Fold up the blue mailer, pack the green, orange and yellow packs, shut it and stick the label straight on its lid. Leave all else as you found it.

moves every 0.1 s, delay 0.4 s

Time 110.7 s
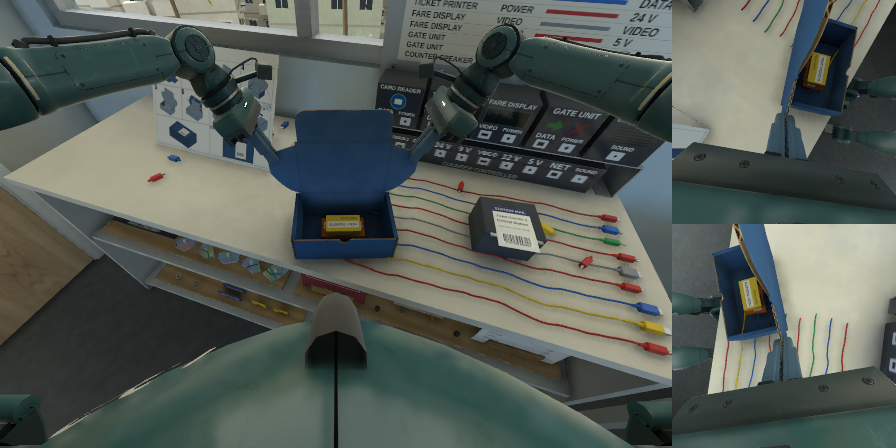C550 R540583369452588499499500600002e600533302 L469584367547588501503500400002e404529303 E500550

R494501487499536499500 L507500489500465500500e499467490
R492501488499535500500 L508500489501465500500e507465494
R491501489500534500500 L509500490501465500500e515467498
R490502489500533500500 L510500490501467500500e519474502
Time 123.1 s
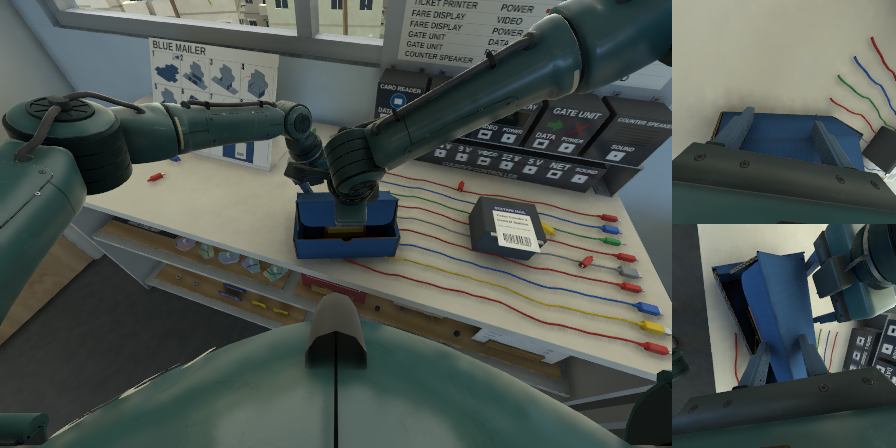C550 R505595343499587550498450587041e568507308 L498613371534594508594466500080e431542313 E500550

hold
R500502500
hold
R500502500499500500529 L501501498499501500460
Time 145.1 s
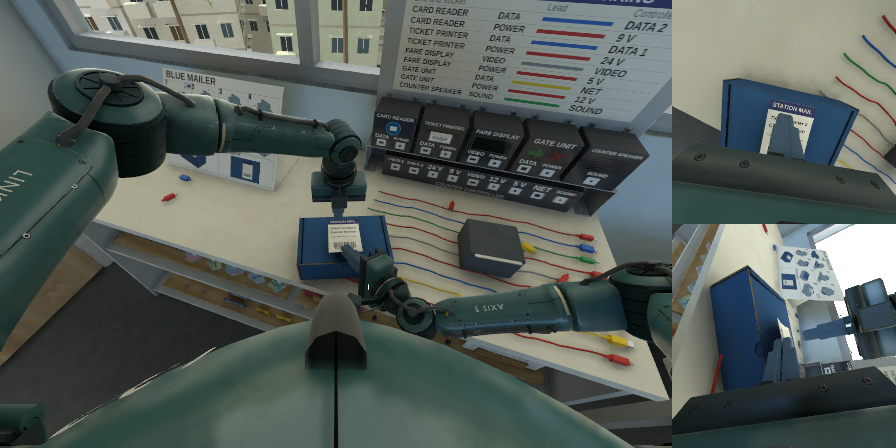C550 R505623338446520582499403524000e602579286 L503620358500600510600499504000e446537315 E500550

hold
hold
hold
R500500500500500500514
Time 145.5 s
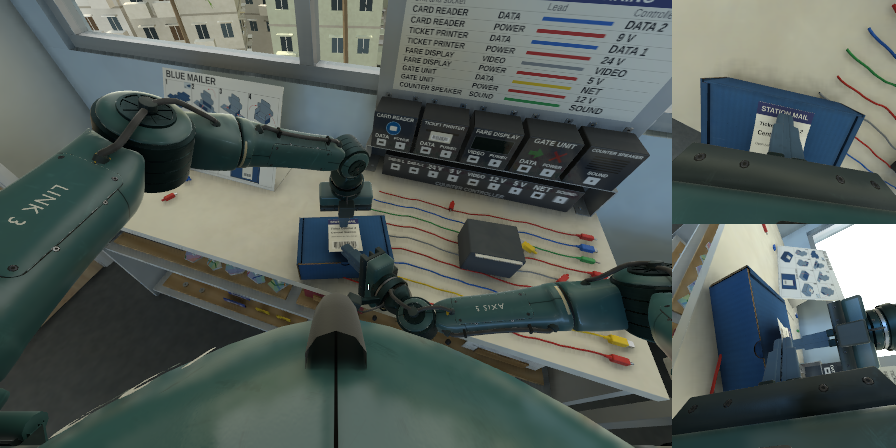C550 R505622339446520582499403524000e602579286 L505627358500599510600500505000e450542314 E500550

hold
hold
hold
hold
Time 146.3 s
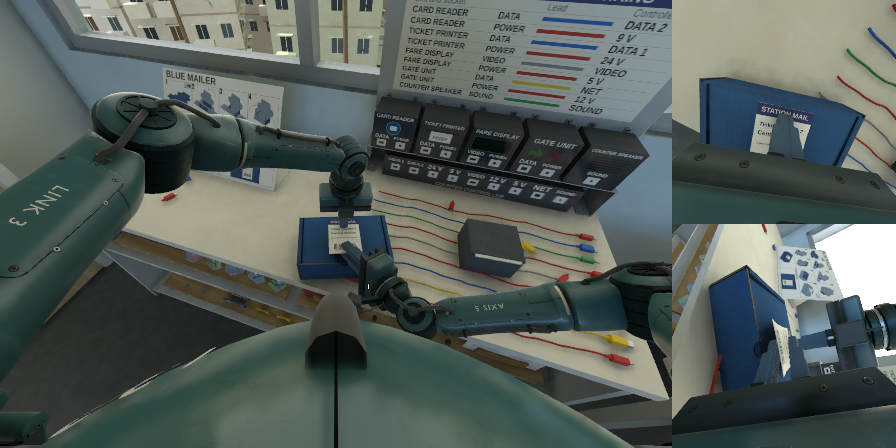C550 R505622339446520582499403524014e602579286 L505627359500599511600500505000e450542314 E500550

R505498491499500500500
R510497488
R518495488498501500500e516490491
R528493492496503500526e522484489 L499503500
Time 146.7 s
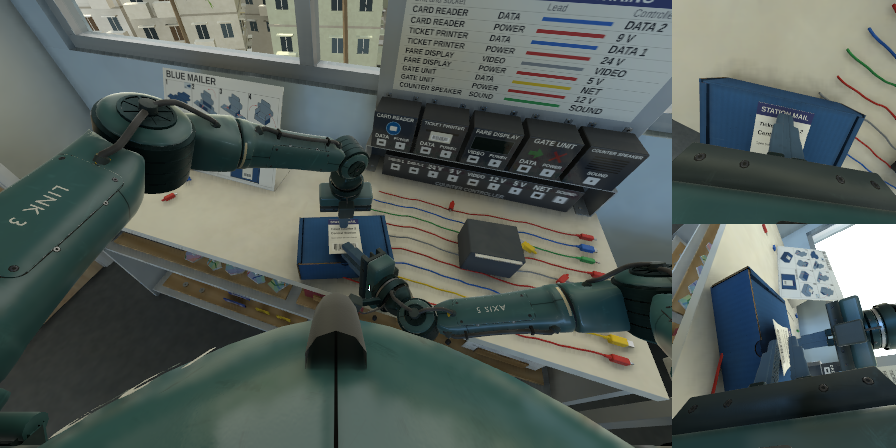C550 R506622338446520582499403524014e603579285 L505627359500599511600500505000e450542314 E500550

R538492500492505501500e528476486 L499496500
R546492508488507501500e530471484 L499489498
R549491518485509502500e527466486 L500487491
R549492525482511502500e523464489 L501491483
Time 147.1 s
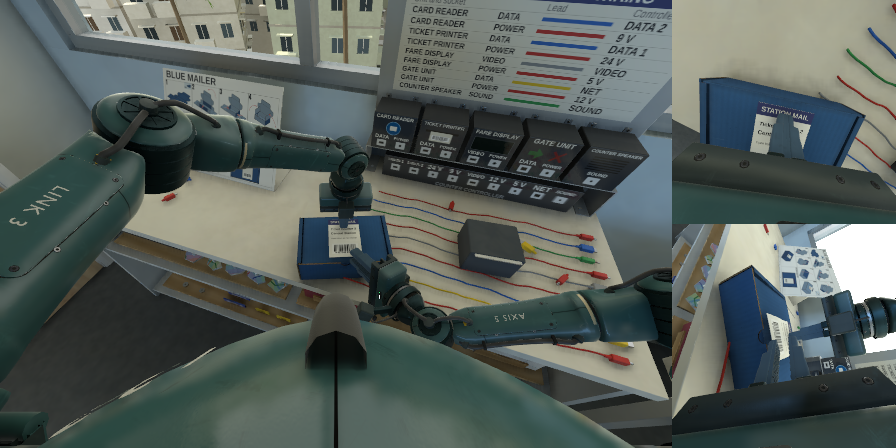C550 R512621333447522582500403526014e607577282 L505627359500599511600500505000e450542314 E500550

R547493532479513502500e516463496 L501498479
R544494534477514502500e509463503 L501505479
R540495531476515502500 L500509487
R535496524475516502500 L500510496
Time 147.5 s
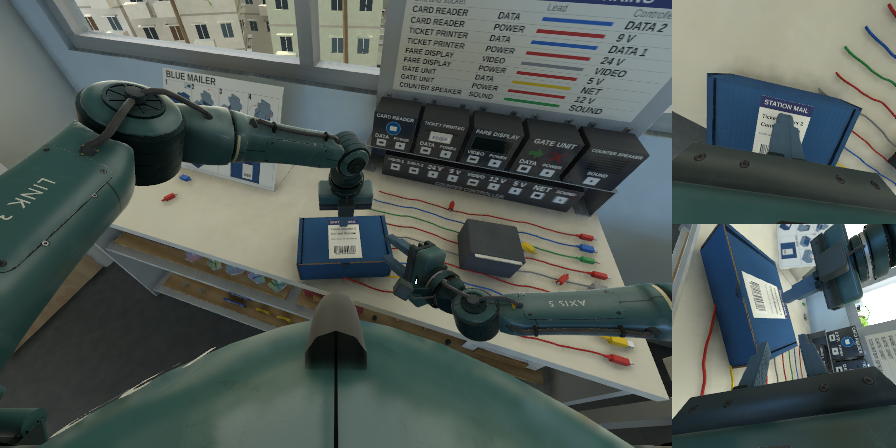C550 R531617337455537582506410544040e619565276 L505623356500599511600500505000e448539315 E500550

R529498515473516503500 L500510499
R524498508472517503500 L500509500
R521498502471518503500 L500506500
R519499498470518503500
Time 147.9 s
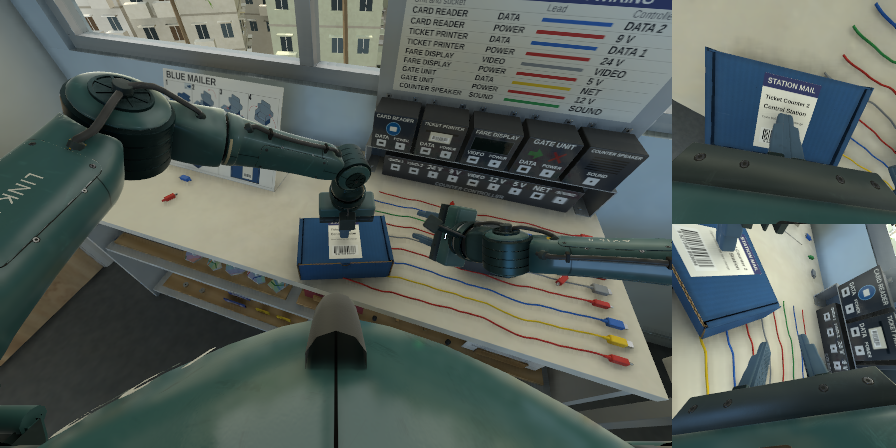C550 R549615351470561573520429568040e624550276 L505626349499599511600500505000e446537315 E500550

R516500497472517503500 L500498500
R513499496476515503500 L500490500
R509498496482511502500 L501486494
R506497497488507501500 L501489484
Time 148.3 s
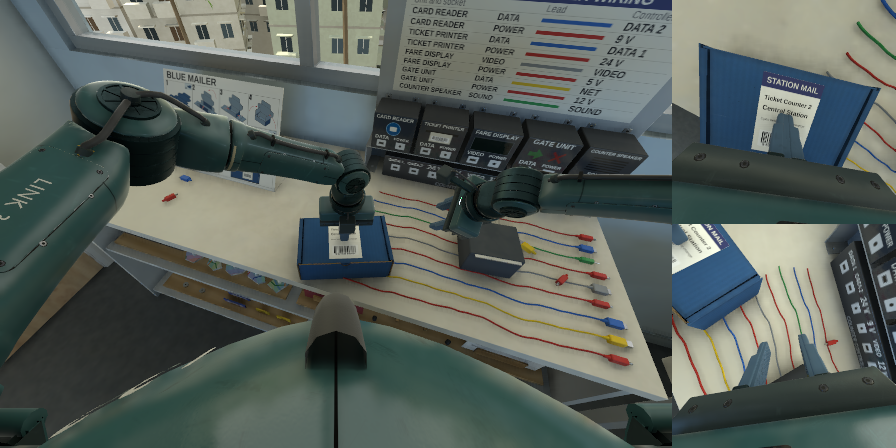C550 R559613354481585549542462583040e622537282 L506628349500599511600500505000e446539315 E500550

R503499499493504501500 L501497479e498490500
Re498497502 L501504479
L501508486
L500510494
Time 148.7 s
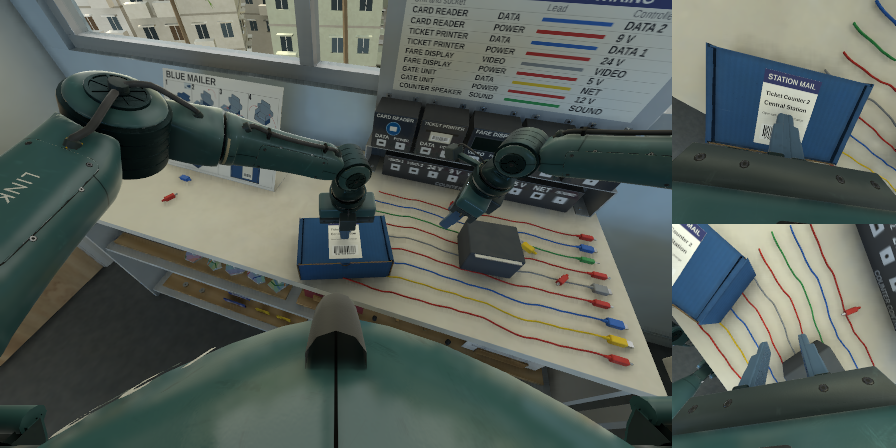C550 R564612353485596523558490581040e618534286 L506624347500599510600500505000e445537315 E500550

L500511499
L500510500
L500507500
hold
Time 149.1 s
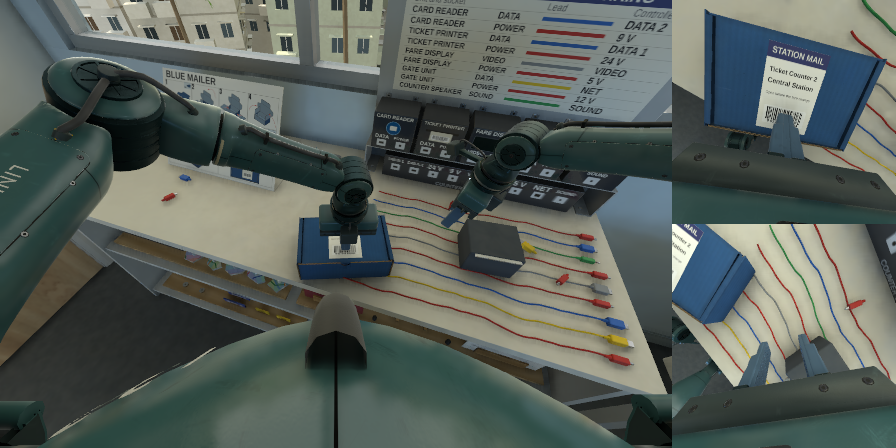C550 R565612353485597520560493580040e617532287 L506625340499599511600500505000e445534315 E500550

hold
hold
hold
hold
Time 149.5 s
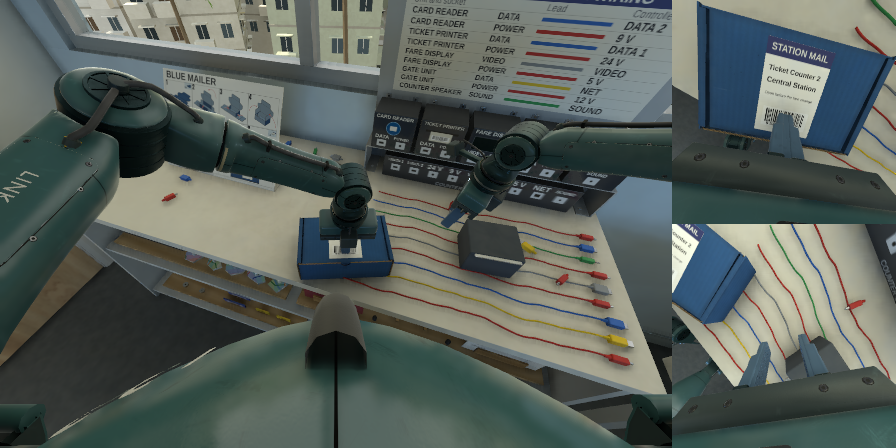C550 R565612353485597520560493580040e617532288 L506628340499599511600500505000e445536315 E500550

R500501501
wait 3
L500498500500500500540
L499491500500501500500
L493481501501503500500
L485475502501506500500
L473477504502511500500e472479497
L462481505503515500500e463478494
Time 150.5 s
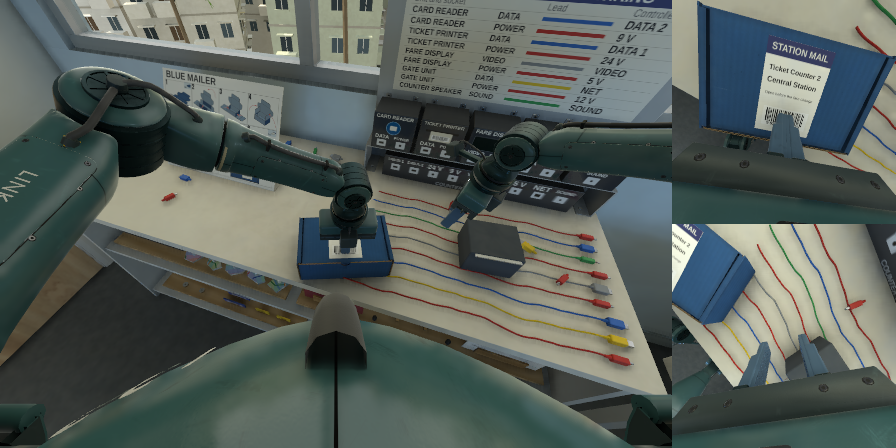C550 R565612353485597520560493580040e617532287 L506627339499599510600500505003e445536314 E500550

L452487506503519501500
L446493507503522501500
L443496507503524501500
L443496506504524501500
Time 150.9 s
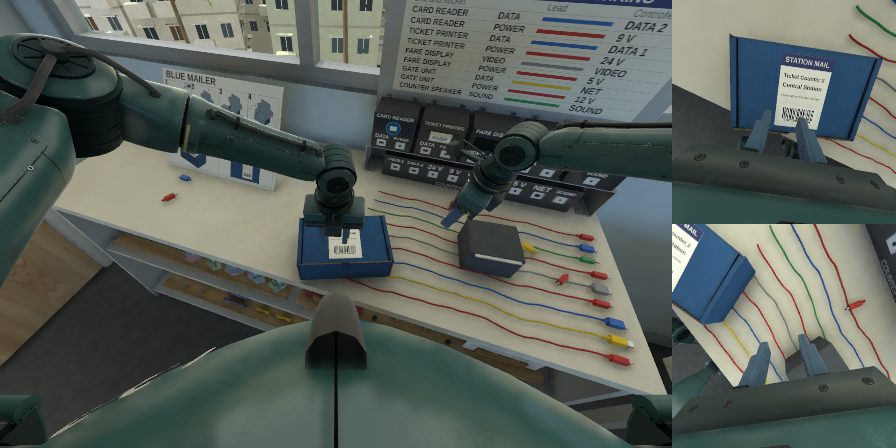C550 R565612353485597520560493580040e617533287 L498618341501599513600500492039e437530314 E500550

L443496506504524501500e446503473
L444496506503523501500e449507470
L449497505503521501500e457505470
L458497504503518501500e466507473
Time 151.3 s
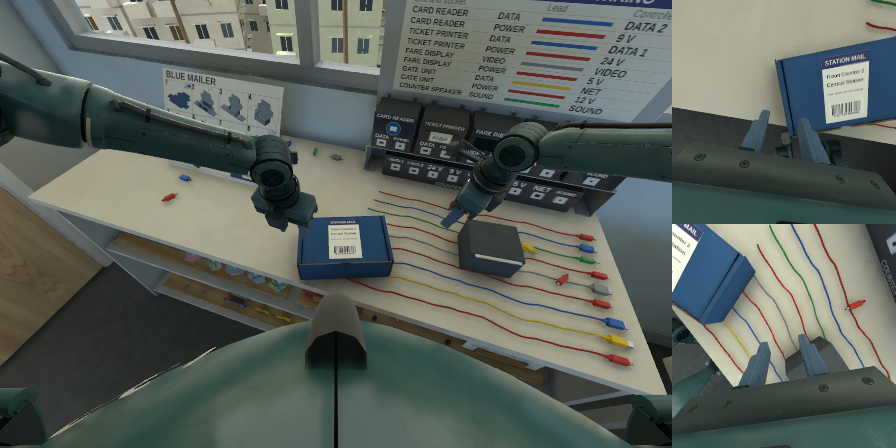C550 R565612353485597520560493580040e617533287 L475615343505598517592502461040e416525308 E500550

L470498503502513501500e475511479
L480499502501508501500
L490500502500504500500
L497500501
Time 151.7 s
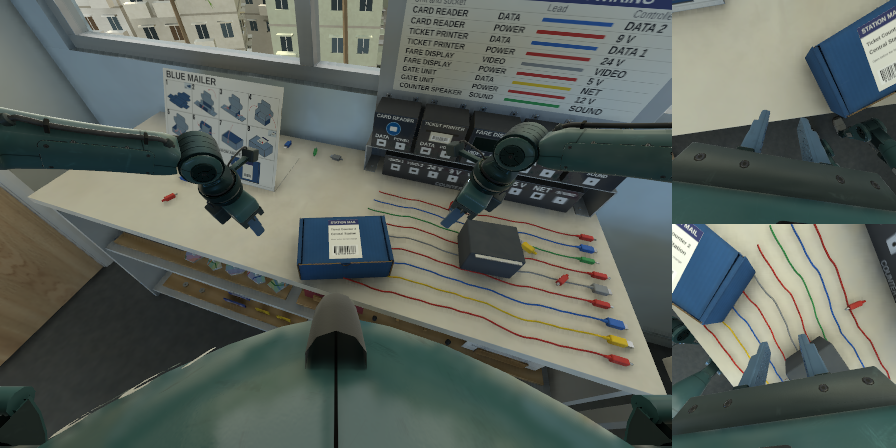C550 R565612353485597520560493580040e617533287 L453613345511597521575506434040e395526296 E500550

hold
hold
hold
hold
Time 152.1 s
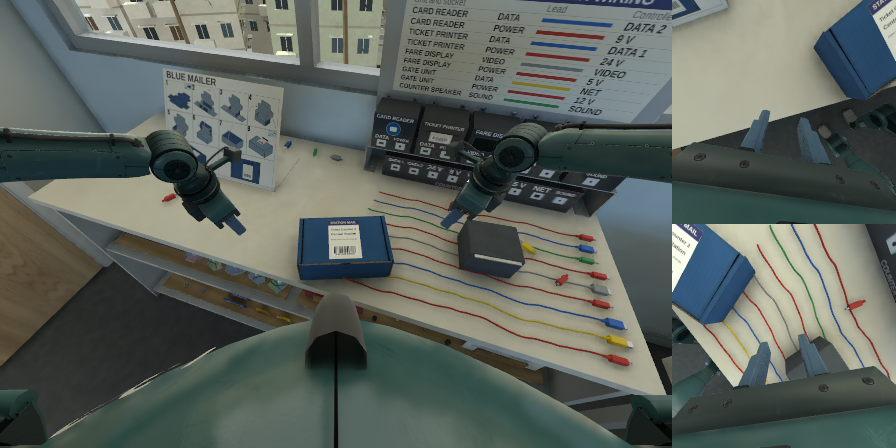C550 R565613353485597520560493580040e617533287 L446613346513597521567507426040e387530290 E500550

hold
hold
hold
hold
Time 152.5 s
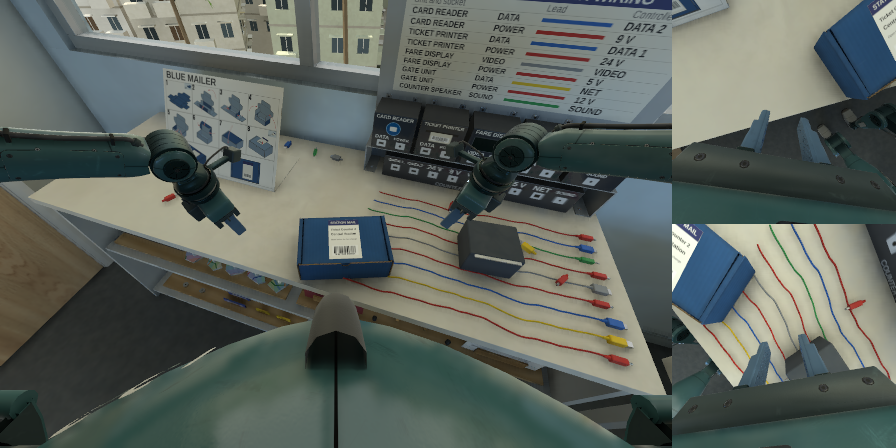C550 R565613353485597520560493580040e617533287 L446613346513597521567507426040e387530290 E500550

hold
hold
hold
hold
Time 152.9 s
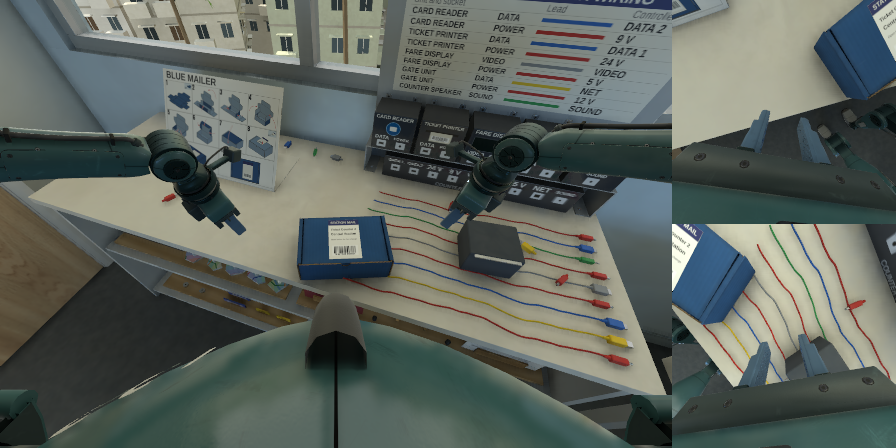C550 R565613353485597520560493580040e617533287 L446613346513597521567507426040e387530290 E500550

done
